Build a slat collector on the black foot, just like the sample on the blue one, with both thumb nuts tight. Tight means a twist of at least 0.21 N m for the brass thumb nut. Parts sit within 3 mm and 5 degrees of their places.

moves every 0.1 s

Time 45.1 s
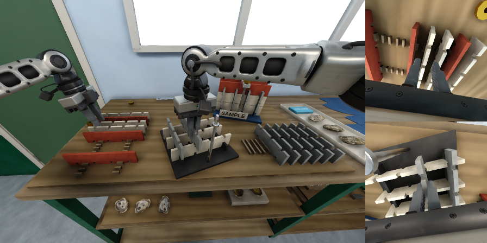C536 R509567327499600500406499465007e572511291 L420569347521598501494500600024e384530280 E510536

R500515500
R500507500
hold
hold
R500501500500500500517
R500500500
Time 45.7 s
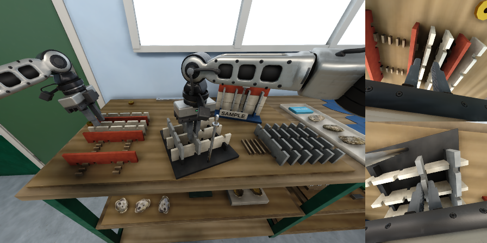C536 R510570327500600500406499465024e573512292 L420569347521598501494500600024e384530280 E510536

R500498500
R500495500
R501484500
R502472500
R507460501500501500500
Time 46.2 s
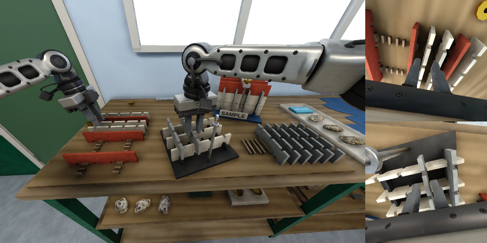C536 R510563327499600500406499465024e573510291 L420569347521598501494500600024e384530280 E510536

R515456502500503500500e505478490
R526461502500504500500
R536471503500504499500
R544481504500505500500
R548488505500505500500
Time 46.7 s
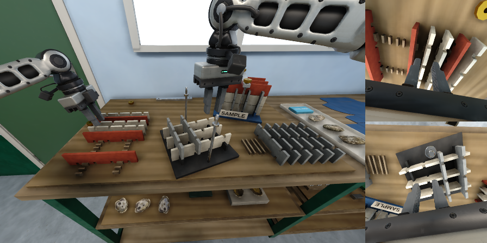C536 R526545328499600500404499472024e582502285 L420569347521598501494500600024e384530280 E510536

R550493506500505500500
R551496507500505499500
R551500508500505499500e526503486
R551504509500505500500e524504486
R551508510500505500500
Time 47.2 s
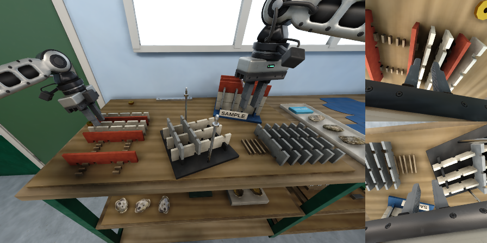C536 R553543332499600500402499481024e597504277 L420569347521598501494500600024e384530280 E510536

R549512510500505500500
R546518510500505500500
R541526509500505499500
R532536508500506499500
R522544506500505500500
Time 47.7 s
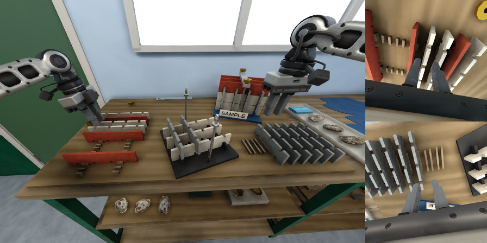C536 R576556337500600500400500491024e607512273 L420569347521598501494500600024e384530280 E510536

R513548503500504500500e509517497
R507547501
R503540501
R501531500
R500516500
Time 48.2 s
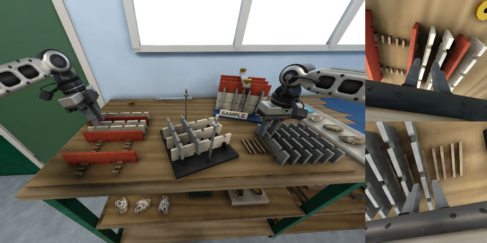C536 R580578338500600500400500494024e610521272 L420569347521598501494500600024e384530280 E510536

R500504500
hold
R500500500
R500500500500501500476
hold
hold
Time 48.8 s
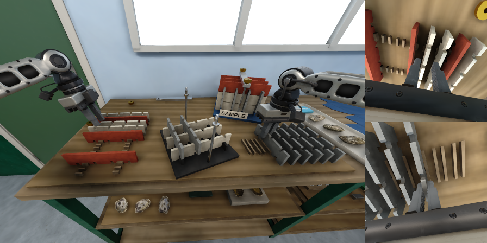C536 R581579338500600500400500495008e610521272 L420569347521598501494500600024e384530280 E510536

hold
R500497500
R499485500
R496470501
R486462501500498500500
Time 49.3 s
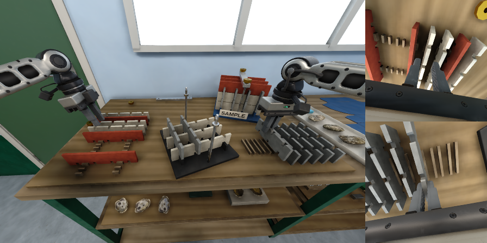C536 R579571338499600500400499495007e609519272 L420569347521598501494500600024e384530280 E510536

R475461503500496500500
R464466504500495500500
R457473505500494499500
R453479505500493499500e471485517
R451482506500493500500
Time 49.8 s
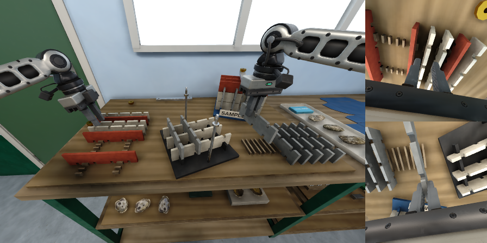C536 R558555341500600500401500484007e598510280 L420569347521598501494500600024e384529280 E510536

R450486506500493501500
R450489505500493500500
R449495505500494500500
R449501505500494500500
R451509505500494500500
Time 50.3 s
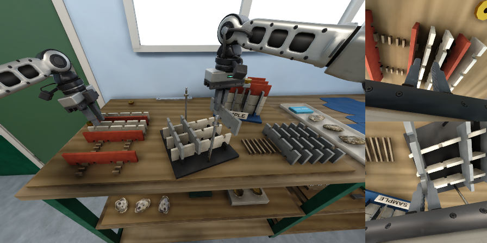C536 R530552344500600500404500472007e578508289 L420569347521598501494500600024e384529280 E510536

R455514504501494500500
R467519503501495501500
R481520502500497501500
R493514501
hold
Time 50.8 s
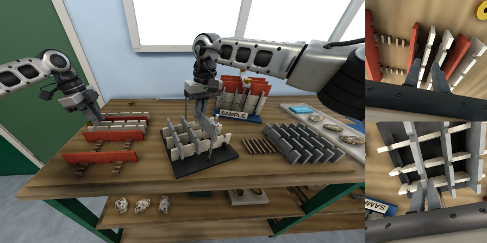C536 R517561345500600500406500466007e567513293 L420569347521598501494500600024e384529280 E510536

hold
hold
R500509500500499499500
R500518500e501504501
R500521500
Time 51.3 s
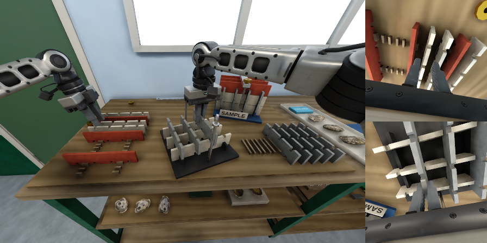C536 R517566345501600500406501465007e567514293 L420569347521598501494500600024e384530280 E510536

R500518500
R500511500
R500504500
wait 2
R500502500500500500517
R500501501
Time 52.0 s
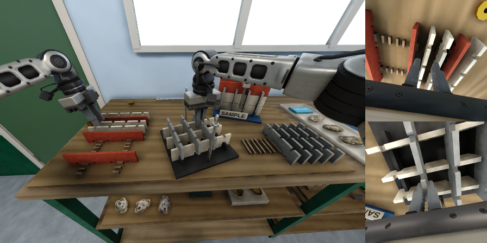C536 R517570345500600500406500465012e568516294 L420569347521598501494500600024e384530280 E510536

R500499501
R500494500
R501483499501500500500
R502472500502500501500
R508462498502501501500
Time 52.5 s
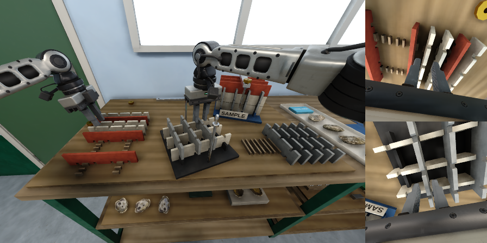C536 R518563345500600502406500465024e568513293 L420569347521598501494500600024e384530280 E510536

R517458496503503501500
R529464493504505501500
R538474491503505501500
R545483489503505501500
R548490487503505501500
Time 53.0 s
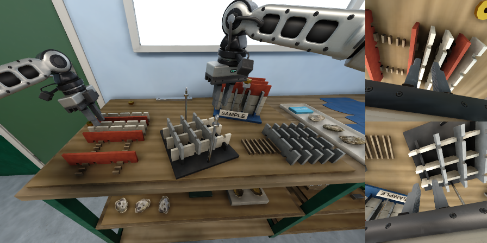C536 R534546341498600508404501473024e584505285 L420569347521598501494500600024e384530280 E510536

R550494487504506501500e544497474
R550496487504506501500
R550498486503505501500
R550501486503505501500
R550504486504506500500
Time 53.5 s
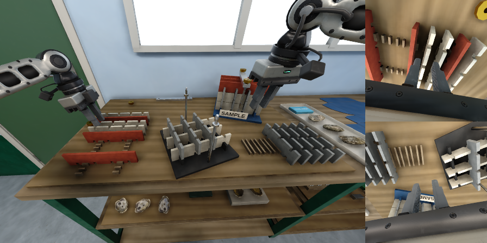C536 R562545333497599516402500483024e607507270 L420569347521598501494500600024e384530280 E510536

R549508486504506500500
R546515486502505500500e527512468
R543523487501505500500
R534533490501505500500
R525543492501504500500
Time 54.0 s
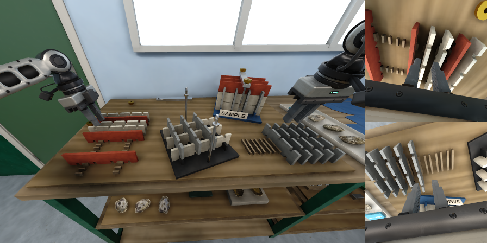C536 R585555327499598521400500493024e621515254 L420569347521598501494500600024e384530280 E510536

R516548495500502500500
R509547497
R503540499
R501530500
R500517500
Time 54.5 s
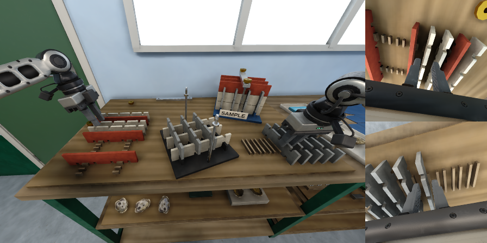C536 R590577325499598521400500494024e625524250 L420569347521598501494500600024e384530280 E510536

hold
hold
hold
hold
R500500500500500500476
hold
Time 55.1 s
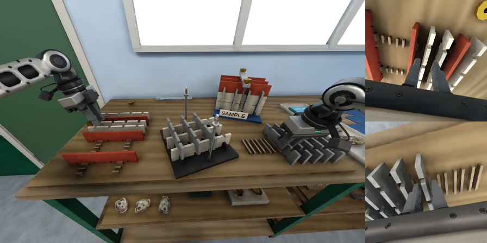C536 R590579325499598521400500495007e625524250 L420569347521598501494500600024e384530280 E510536

hold
hold
R500497500
R499483500e499490499
R496468501
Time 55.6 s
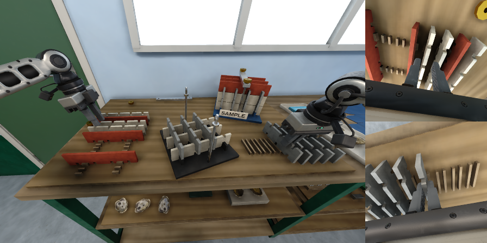C536 R590574325499598521400500495007e625523250 L420569347521598501494500600024e384529280 E510536

R485460504500498500500
R473460506500496500500
R462465509500494500500
R455472510500493500500
R451479511500492500500
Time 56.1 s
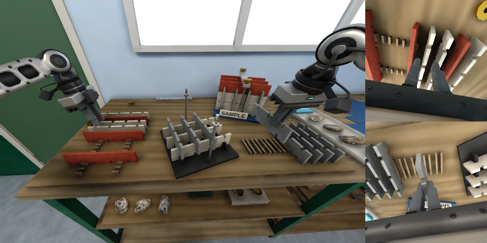C536 R571556329497598520401500485007e618514260 L420569347521598501494500600024e384530280 E510536

R449483512500492500500e473484530
R447490512500492500500e471486529
R447497511500492500500e470491528
R448506510500492501500e470497527
R451512510501492501500
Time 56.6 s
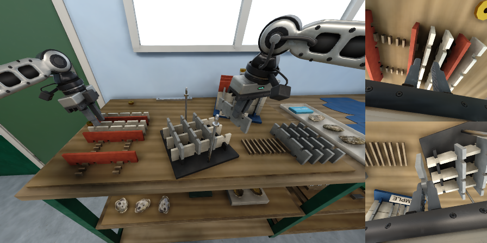C536 R543554335494598519405500470007e602508276 L420569347521598501494500600024e384530280 E510536

R465518507501494500500
R480520504500496500500
R492513501
R498505500
hold
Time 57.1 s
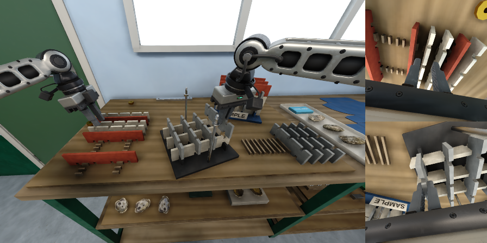C536 R535561337493598519406500465007e595511282 L420569347521598501494500600024e384530280 E510536

hold
R501508500501500501500 L500510500
R501516500 L500520499
R500520500 L500524499500501501500
R500518500 L500521500
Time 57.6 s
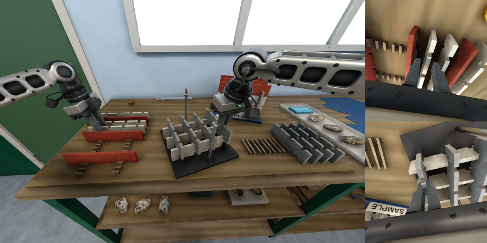C536 R535567337492598520406500465007e597514282 L420577347520598501495500600024e383531279 E510536

R500511500 L500512500500500500500
L500504500
hold
hold
R500501500500500500517 L500500500500500500476
hold
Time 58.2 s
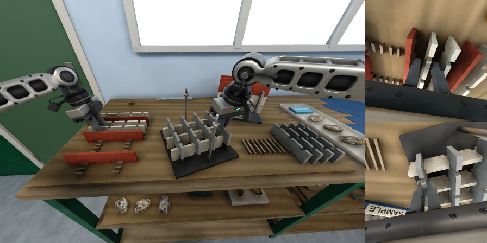C536 R535569337492598520406500465016e597515282 L420579347521598501495500600010e383532279 E510536

hold
R500500500
R501492500500503500500 L500491500
R502478500500508500500 L501476500
R502468500500516500500 L509463499e504488505
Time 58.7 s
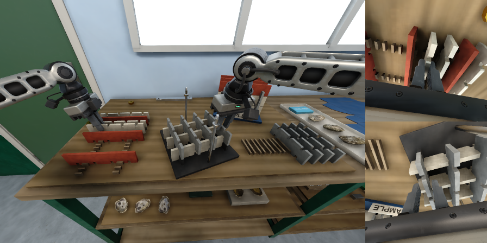C536 R536565337493598520405500470024e597513281 L420575347520598501495500600008e383531279 E510536

R504467499499525500500e492477496 L521459497
R507469498499531500500 L532461496
R511469497498532500500 L540467495500499500500
R514471496497532500500 L545473494500496500500
R518473494497533500500 L547477494500493499500
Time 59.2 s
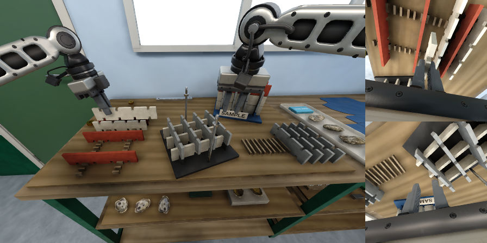C536 R540548335504598518403499524024e593502279 L438556344520598502492500600008e389525287 E510536

R522477492498533501500 L549479494500491499500e518487518
R526481492498532501500 L550481495500490499500e521485519
R528486491498532502500 L551483496500490499500e523486519
R529490490498533502500 L551486497500490499500e527486520
R531495490498533502500 L552489498500490499500e530487520
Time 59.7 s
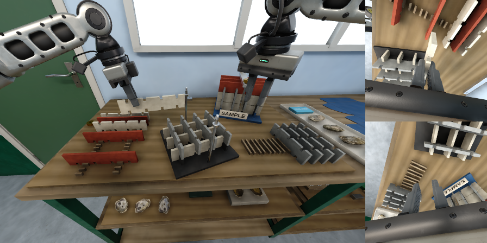C536 R554538331510599509435499576024e597497273 L465546342520598506474500597008e401517297 E510536

R532498491498532502500 L552494500500491500500e534488520
R532500493499532502500 L552502502500493500500e535492519
R532502495499532502500 L550510504500497499500e536497518
R531504497499532502500 L541518505
R531506498499533503500 L528523505
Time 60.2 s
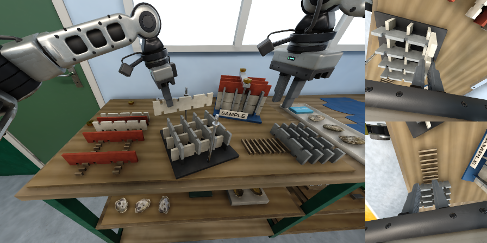C536 R572539327508600501491500600024e605498267 L492549343519598507465500594008e420514307 E510536

R531507497500533503500 L515520503
R530510497500532502500e513504488
R529513498501532502500e512504488
R527515498501532502500
R525518498501532502500 L500500500
